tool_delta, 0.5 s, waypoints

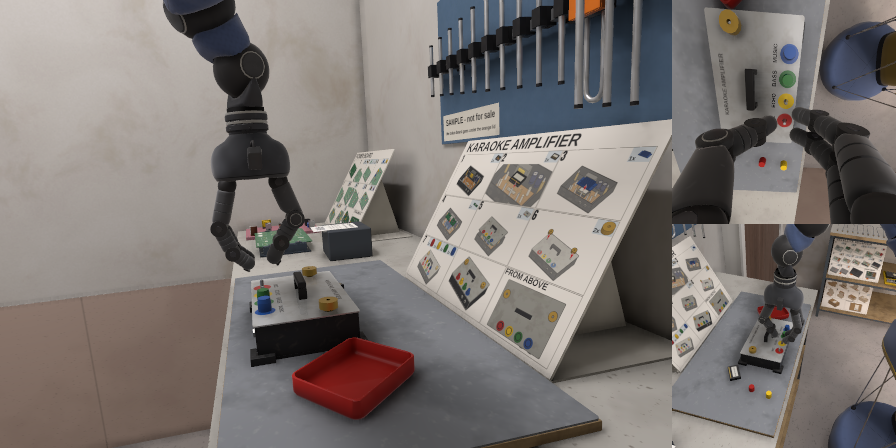R -125 132 612, -1 100 1, -98 0 -21, 17, tips 0 -21 176, 15 19 178, -15 19 178. Base. Camera 252, -1 16 99, 100 7 0

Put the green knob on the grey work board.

R555498509500501500501t500500500i500500500m500500500 B500500500
